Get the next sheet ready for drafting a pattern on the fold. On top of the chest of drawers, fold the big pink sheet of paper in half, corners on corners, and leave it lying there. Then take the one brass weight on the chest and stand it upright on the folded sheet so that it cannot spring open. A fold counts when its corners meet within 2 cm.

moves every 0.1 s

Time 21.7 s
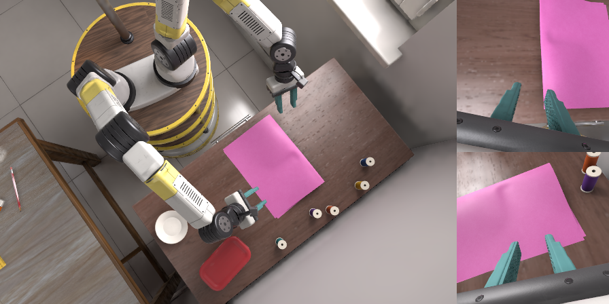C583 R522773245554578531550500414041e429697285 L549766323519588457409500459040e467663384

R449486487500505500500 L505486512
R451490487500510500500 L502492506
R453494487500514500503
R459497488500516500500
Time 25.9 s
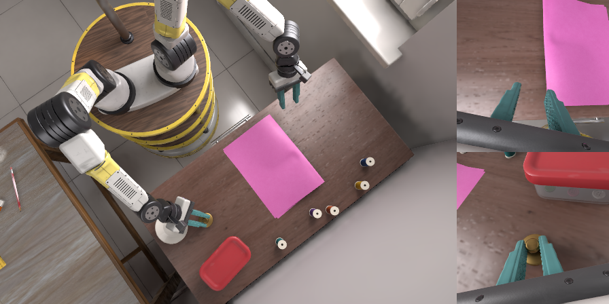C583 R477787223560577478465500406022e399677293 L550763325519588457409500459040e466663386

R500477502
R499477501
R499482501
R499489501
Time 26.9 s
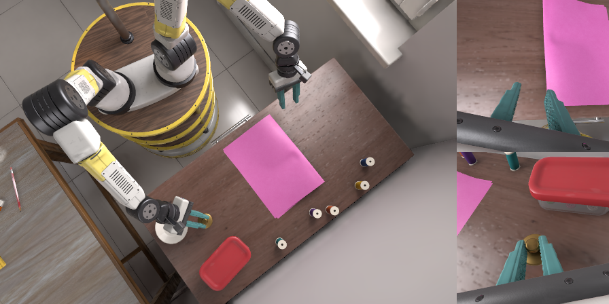C583 R477778223560577478465500406022e398673299 L550763325519588457409500459040e466663386

hold
hold
hold
R506497505
R514495511
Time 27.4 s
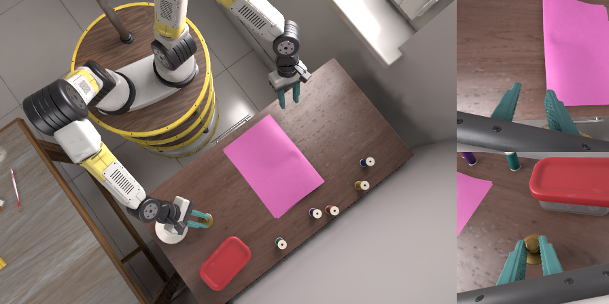C583 R478778224560577478465500406022e399673299 L550763325519588457409500459040e466663386

R522494519
R529493524500499500500
R535494528500496500500
R538495529500494500500
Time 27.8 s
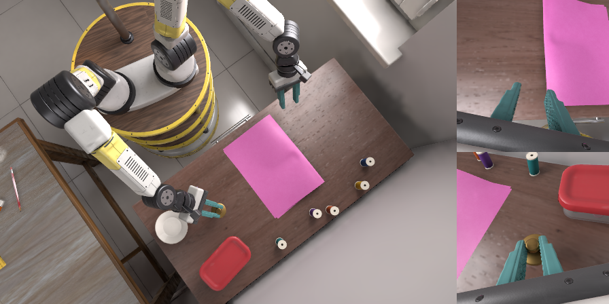C583 R491775234561577480468500405022e404672303 L550763325519588457409500459040e466663386

R539497531500491499500
R539498532500489499500
R539498531500489499500
R538498531500489500500
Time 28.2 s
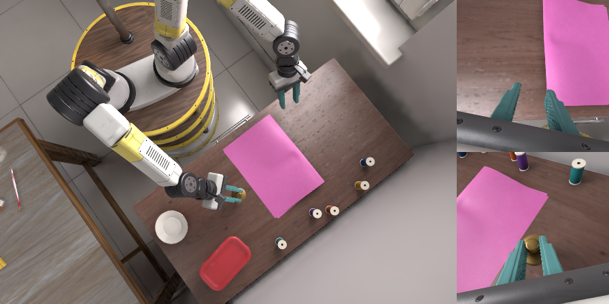C583 R509775247563577489483500402022e412674305 L550763325519588457409500459040e466663386

R538499532500488500500
R537499531499489499500
R533502528500490499500 L499499500
R527506523500492499500
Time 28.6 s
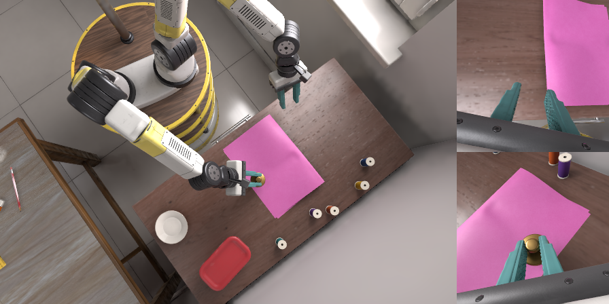C583 R526776261564577500500500400022e421678306 L550763325519588457409500459040e466663386

R517515515500495499500
R507522507
R501520503500499500500
R499515501
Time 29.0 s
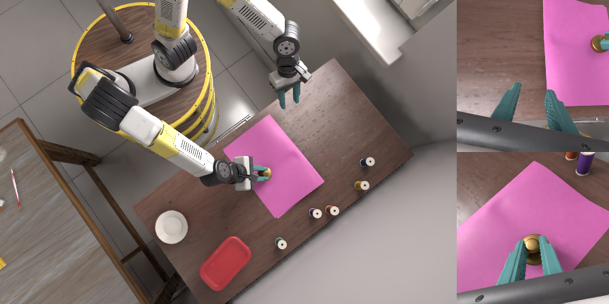C583 R531784265564577503505500400022e426682303 L550763325519588457409500459040e466663386

R498511500
R498509501
R498505501
hold
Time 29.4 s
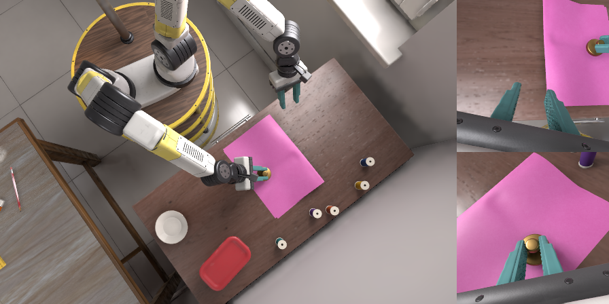C583 R531789265564577503505500400022e427684300 L550763325519588457409500459040e466663386

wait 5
R498498500
hold
hold
hold
hold
R499499500500500500528
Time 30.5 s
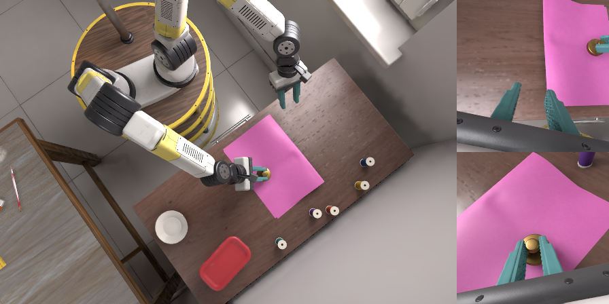C583 R531789265564577503505500400022e427684300 L550763325519588457409500459040e466663386

hold
hold
hold
hold
hold
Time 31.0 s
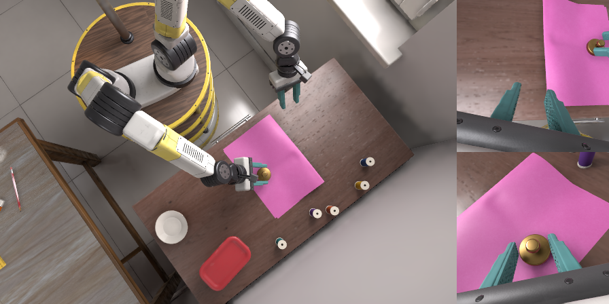C583 R531788265564577503505500400050e427684300 L550763325519588457409500459040e466663386

R496495501
R490488501
R484479500
R480471500
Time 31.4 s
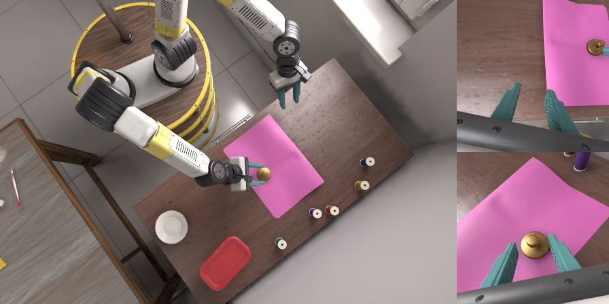C583 R527782265564577503505500400050e423681302 L550763325519588457409500459040e466663386

R478465500
R476460500
R476459500
R478459500
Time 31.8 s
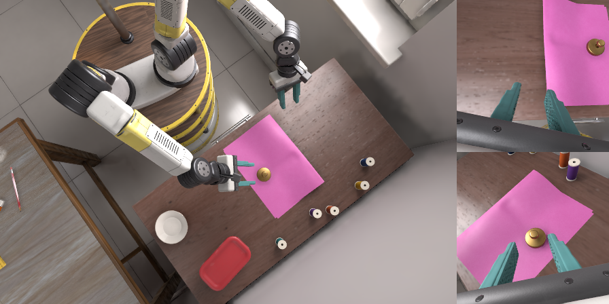C583 R517765264564577503505500400050e412673310 L550763325519588457409500459040e466663386

R482466500
R486476500
R492486500
R496494500
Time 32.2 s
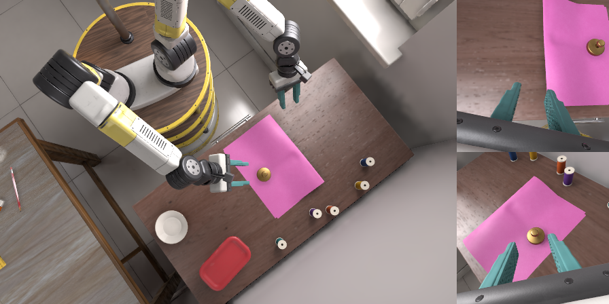C583 R512755264564577503505500400050e405669314 L550763325519588457409500459040e466663386

hold
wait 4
R499500501
hold
hold
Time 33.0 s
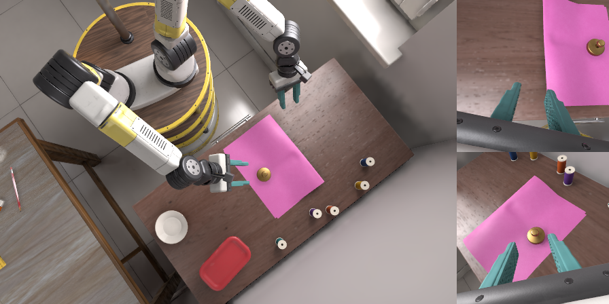C583 R512756264564577503505500400050e405669314 L550763325519588457409500459040e466663386

hold
hold
hold
hold
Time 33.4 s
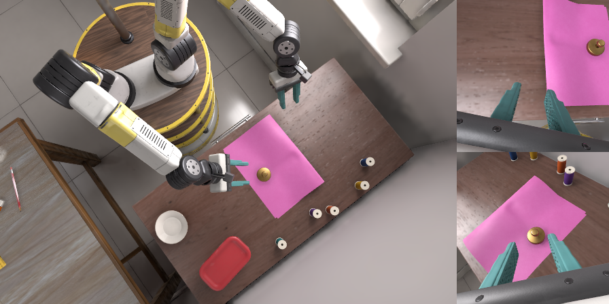C583 R512756264564577503505500400050e405669314 L550763325519588457409500459040e466663386

hold
hold
hold
hold
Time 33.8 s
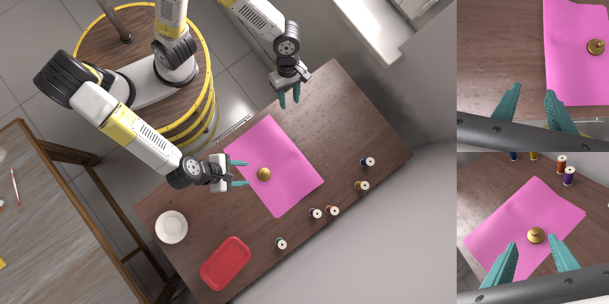C583 R512756264564577503505500400050e405669314 L550763325519588457409500459040e466663386

done
